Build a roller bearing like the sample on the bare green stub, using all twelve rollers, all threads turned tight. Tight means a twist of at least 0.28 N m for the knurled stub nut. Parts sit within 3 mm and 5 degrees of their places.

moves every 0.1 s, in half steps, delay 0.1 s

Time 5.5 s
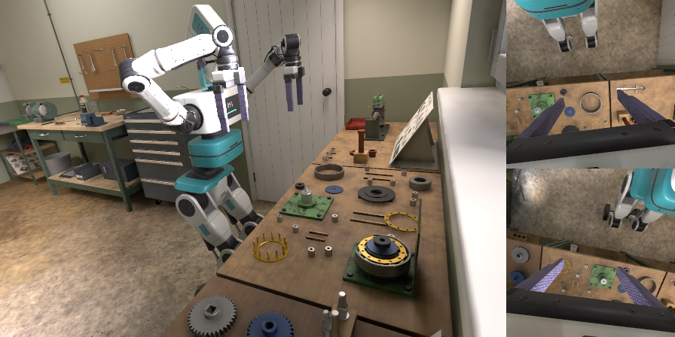C521 R479556488500600500542501591128e406507489 L540564579500600500542500591128e531510653

hold
B500500497
B500500488
B500500475
L499500498 B500500463
R497500499 B500500452
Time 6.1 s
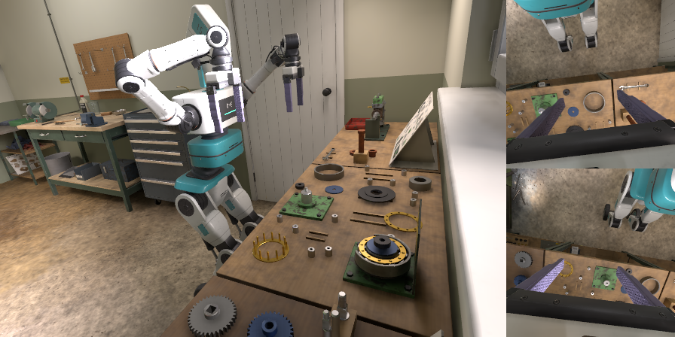C521 R473556486500600499546501589128e402507490 L538564574500600500547500588128e532510649

R497500499 L499500498 B500500443
B500500435
L499500498 B500500429
R497500499 B500500425
B500500423
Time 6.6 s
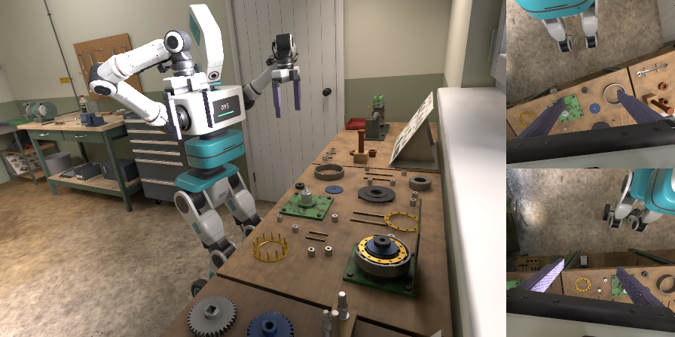C521 R443556480500600500566500575128e376508499 L527564549500600500566500575128e539510625

B500500423
B500500426
B500500430
B500500437
B500500445
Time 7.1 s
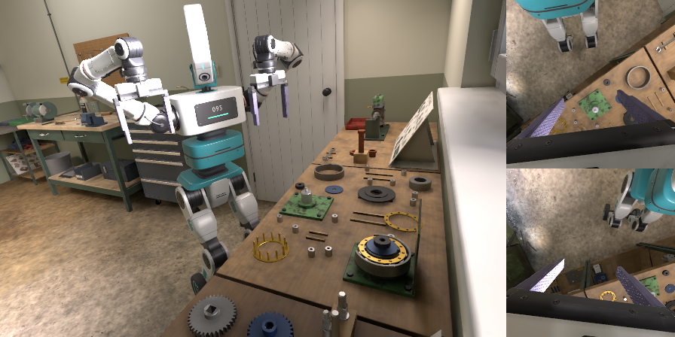C521 R407556482500600500584500554128e348508520 L508564525500600500584500554128e540510595

R503500501 B500500454
B500500465
R502500499 L501500502 B500500477
R502500499 B500500490
L503500501 B506500501
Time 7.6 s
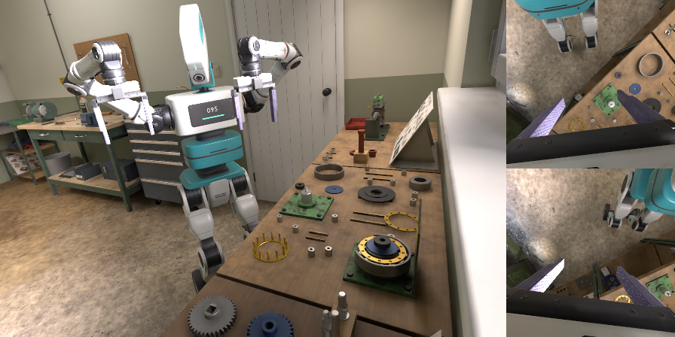C521 R390556487500600500591500542128e336508534 L496564516500600500591500542128e537510578

B517500509
R503500496 B532500515
R503502494 B544501520
L503502496 B554501523
R504500498 B559501526
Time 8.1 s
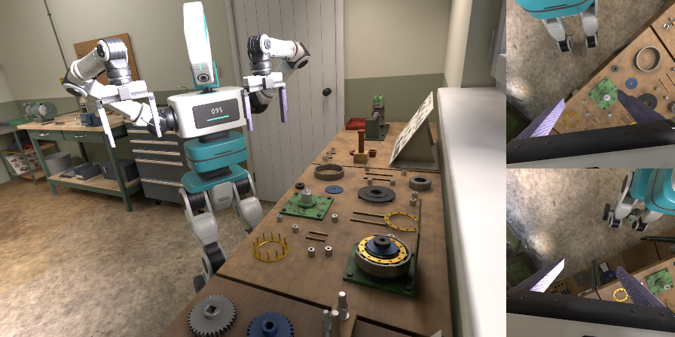C521 R403556471500600500588500547128e344507519 L507564506500600500589500546128e544510571

B560502527
B557502526
B550501523
R499500503 B541501519
B529500513
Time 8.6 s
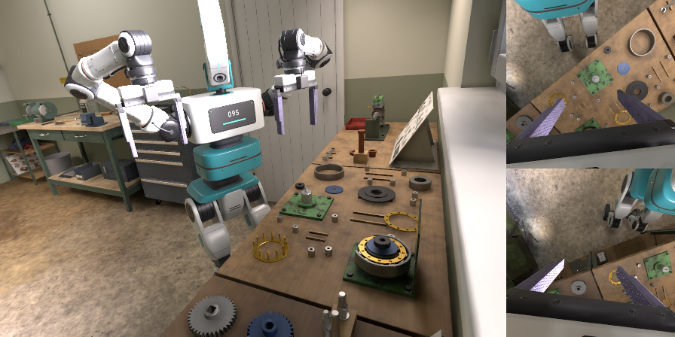C521 R431556441499600500584501555128e368507484 L531564486500600500584500554128e561510554

R497498504 B514500507
hold
R496498505
hold
hold
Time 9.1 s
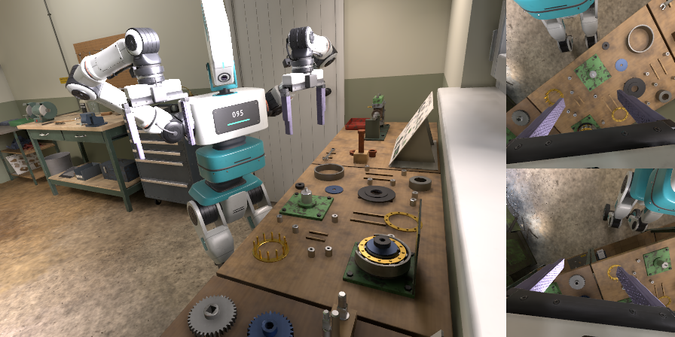C521 R436555437500600500583501556128e374507475 L535564484500600500583500556128e565510551

hold
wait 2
R499500498
R494500497499506498500
R486500494498514496500
R477498487499520494500
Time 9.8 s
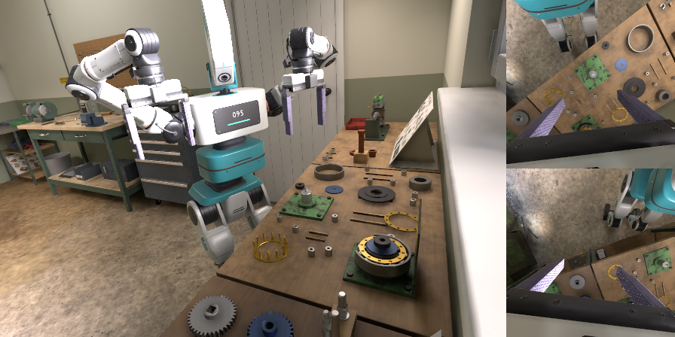C521 R435556437500600499584500555128e373508475 L535564483500600500583500556128e565510551

R468500483500528491500
R462502479499536489500e466520513
R455506478501544488500e462524518
R451508476502550486500e458534515
R449516475503554485500e455546512
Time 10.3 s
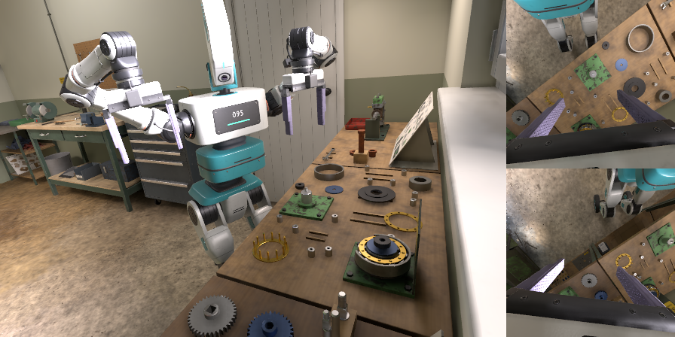C521 R426556432509600498596492528128e365513478 L535564483500600500583500556128e565510551

R450522474507556483500e455554510
R456530476510558479500e457560509
R463538476514560479500
R475546477518560479500
R488550477521558480500
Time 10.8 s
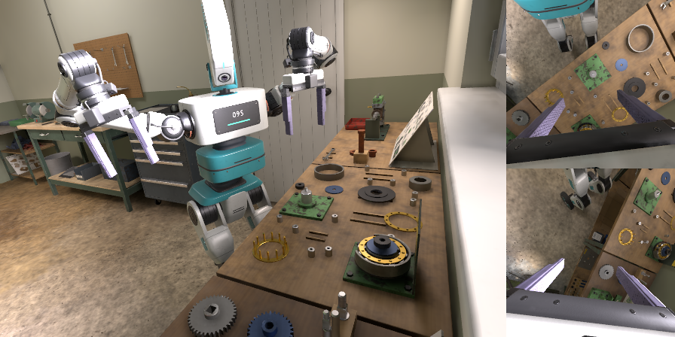C521 R414563425526597496593474474128e353529481 L535564483500600500583500556128e565510551

R504554478524554481500e486580482
R520554478527550482500e496580475
R536554479527546483500e508574467
R552548482528542488500e518568461
R564542485527538491500e527564457
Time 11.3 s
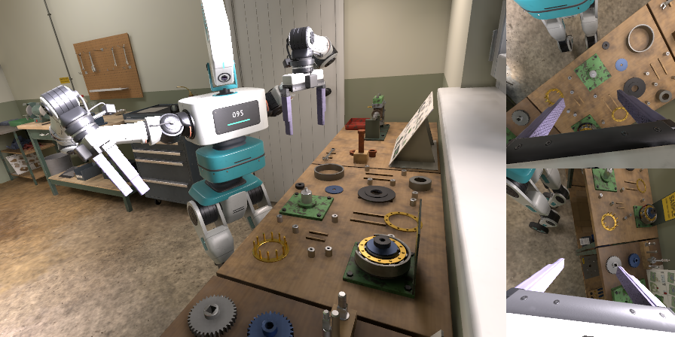C521 R416577419543590500562471427128e351550475 L535564483500600500583500556128e565510551

R575534488526534493500e537550454 Le500496500
R582526489522530495500e542536451
R588514492520528499500e548526450
R587508498519524501500e550518454
R580502499514522502500e549506459
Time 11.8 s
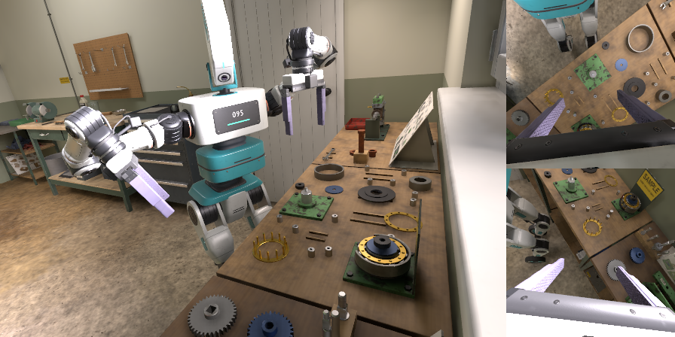C521 R437586416549587506534488407128e361563462 L535564483500600500583500556128e565510551

R574498500511518503500e545502465
R569496503507516505500e544494468
R561492504505514506500e542488472
R552490505503512505500e535486477
R540492504502512504500e529488483
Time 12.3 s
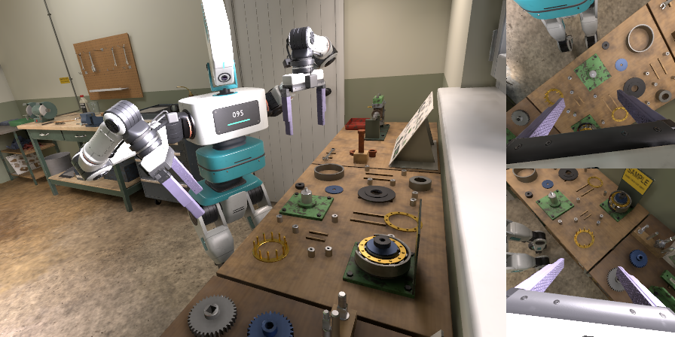C521 R457585416546589507518499402128e374562452 L535564483500600500583500556128e565510551

R530492502501508502500e520494490
R521494501501506502500e512496494
R512498501e507498496
Re502500499
hold
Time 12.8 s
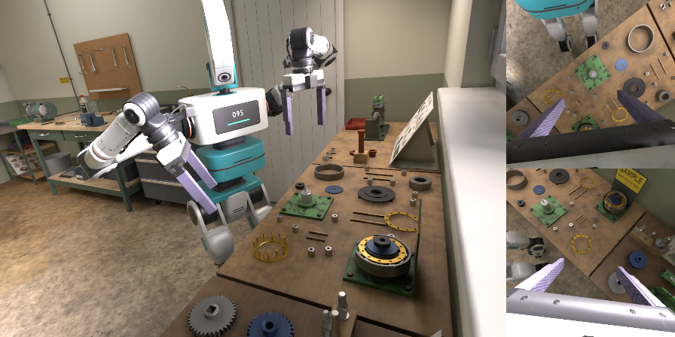C521 R464583417544590505511500401128e380560448 L535564483500600500583500556128e565510551

hold
R501500502
R503502501500500500490 L503502501500498500469
R510514506499502503500 L513514504500486500500
R522530511498506505500 L531530507500470500500
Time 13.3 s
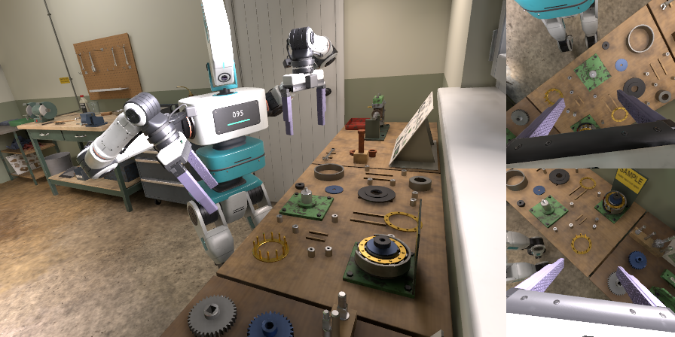C521 R464584417544590505511500401128e380560448 L535564483500600500582500557128e565510551

R539552518497510508500 L550552510500448500500
R552570527499514512500 L566568513500432500500
R560582532500516513500 L574574516500424500500
R565588534500516513500 L576574517500422500500e529520534
R568592535500516513500 L576576517500422500500e526518532
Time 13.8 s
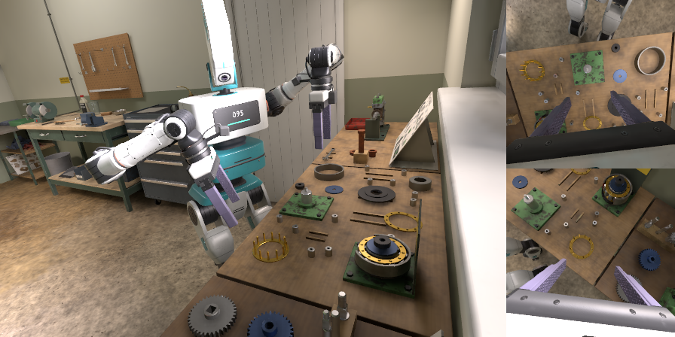C521 R477601423535594500499500400118e386564446 L551580487500600500538500593097e573515557

R565592534501518515500 L574576516500422500500e525522527
R561584531500516513500 L574576516500422500500e525524526
R553574529499514512500 L576576517500422500500e522526520
R541554522500510509500 L576574517500422500500e524534517
R525534514501506506500 L574576516500422500500e528546515
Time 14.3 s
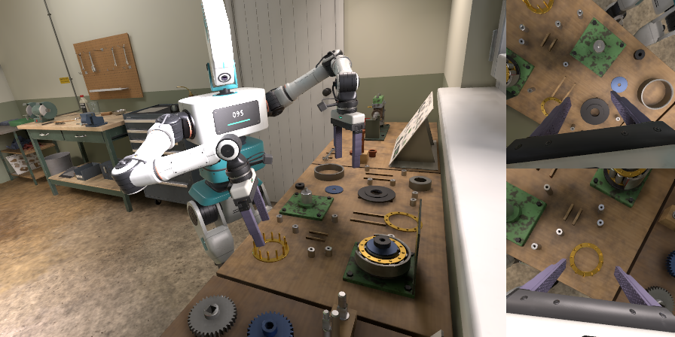C521 R494623432522597496485499401118e404572442 L572601491500600500465500594097e580521564

R513518507501504502500 L576576517501422497500e531558516
L575574515501422497500e524554512
L574572516499422498500e519548510
L569570516499428498500e517548511
L554554513499444498500e513538507
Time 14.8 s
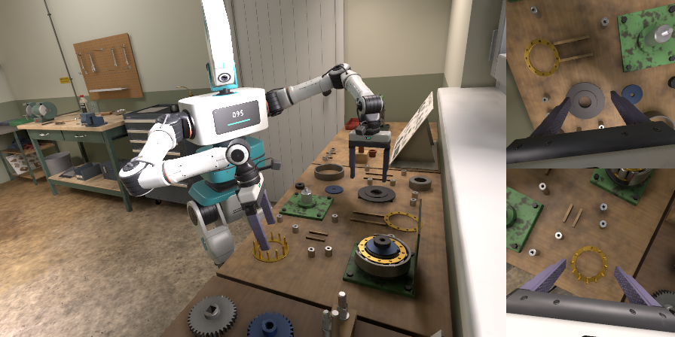C521 R496627433520598496482500402118e409574442 L592622495500600501411500546097e587535568

L535536507499462498500e505520502
L517516502499482498500
hold
L500500500500500500500
hold
hold
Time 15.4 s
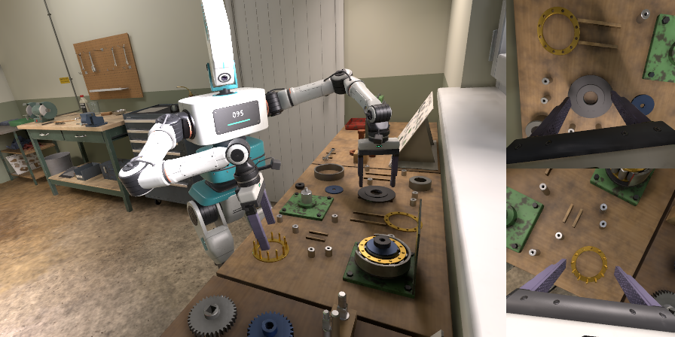C521 R496627433521598496482500402118e409574442 L599628497500600500403500523097e588541568

hold
L500500500
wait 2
L505508513
L510520524
L507536519
L504546507
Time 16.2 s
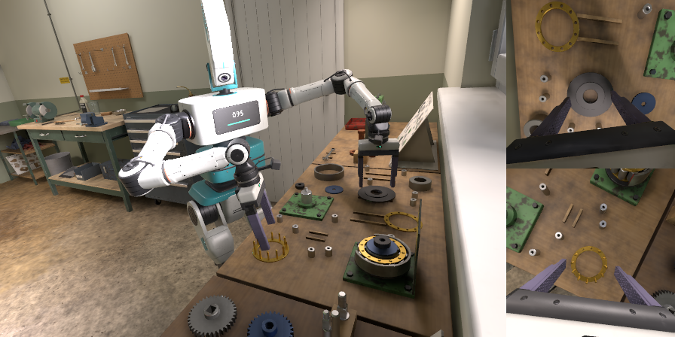C521 R496627433521598496482500402118e409574442 L600630499500600500403500524097e589541570

L500538500
L500522500
L500510500
hold
hold
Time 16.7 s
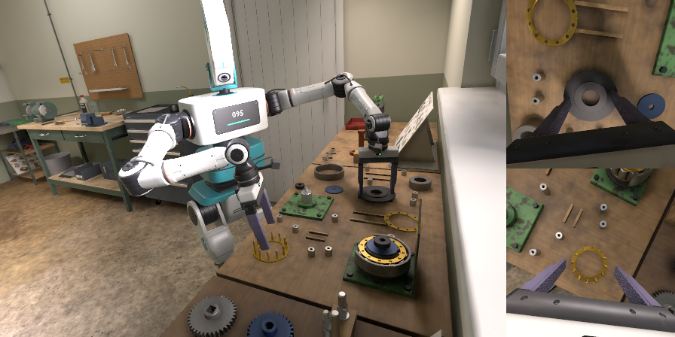C521 R496627433521598496482500402118e409574442 L600637500500600500403500524097e590545570

L500510500500500500460
L500510500500500500460
L500510500500500500460
L500510500500500500460
L501510502500500500490
L501510502500500500490
L501510502500500500490
hold
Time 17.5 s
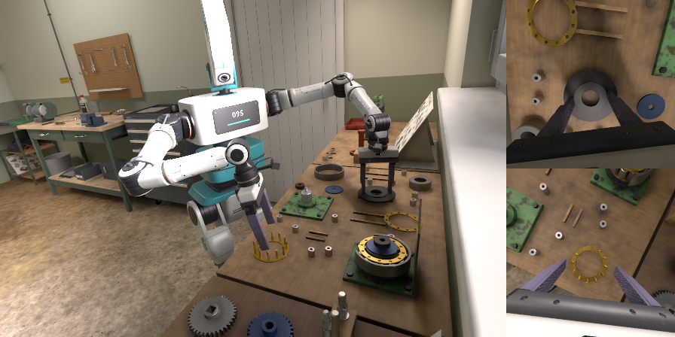C521 R496627433521598496482500402118e409574442 L600637500500600500403500524081e590545570

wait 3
L501492502
L500476500
L495452498
L481438494
L448438491
L416448490500498500500
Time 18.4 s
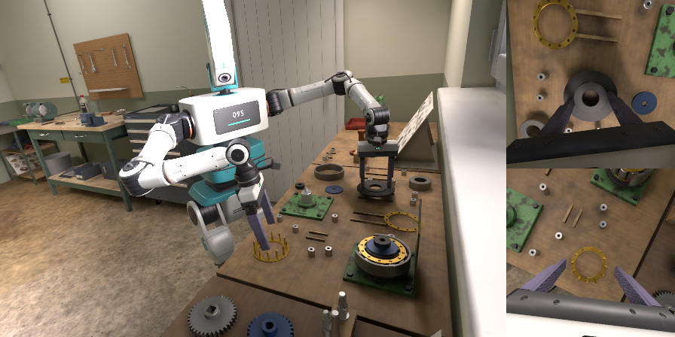C521 R496627433520598496482500402118e409574442 L598630500500600500403500524081e589542572

L394456487
L384464486501498502500
L382468485501498502500
L382470485
L380476486500498500500e476470454
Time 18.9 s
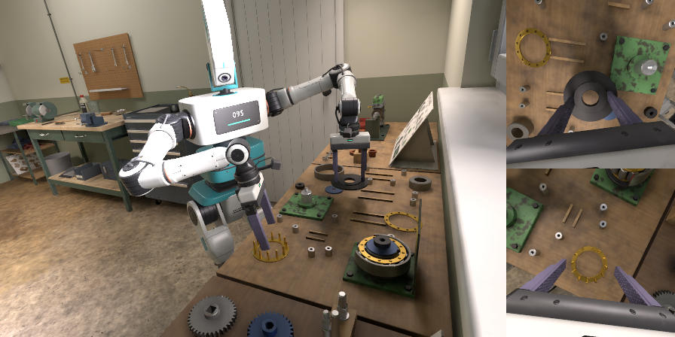C521 R496627433520598496482500402118e409574442 L571619496500600500402500522081e587534568

L380482486e472472447
L387490487499498503500e470476446
L400494489499498503500
L427496493
L452494494
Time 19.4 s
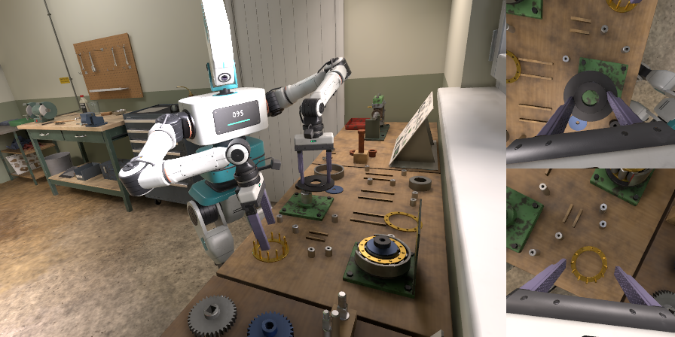C521 R496627433520598496482500402118e409574442 L540616493500600500402500520081e579527554

L478496496
L495496498500498500500
hold
L501496502500500500500
hold
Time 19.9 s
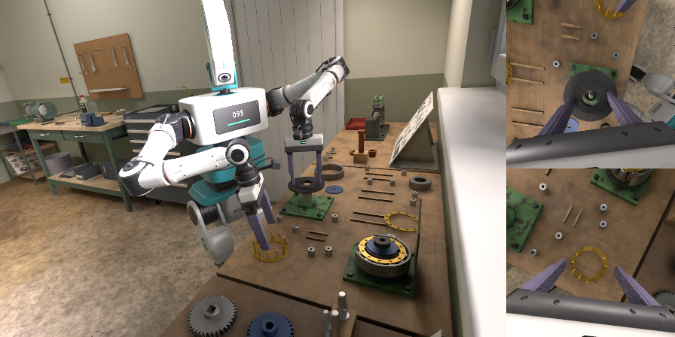C521 R496627433520598496482500402118e409574442 L534616492500600500402500519081e576527550

hold
hold
R499514503 L499512503
R499528507 L499526507
R498536505500498500500 L500528504
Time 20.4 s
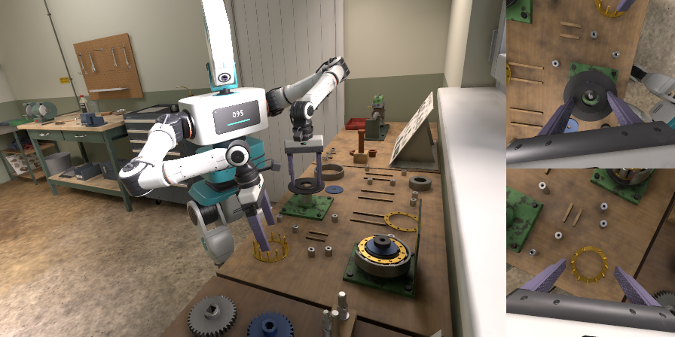C521 R496629433521598496482500402118e409574442 L534619493500600500402500519081e577527550

R497536504 L500518500
R498534501 L500512500
R500528500 L498508501
R500516500 L498506501
L500506500
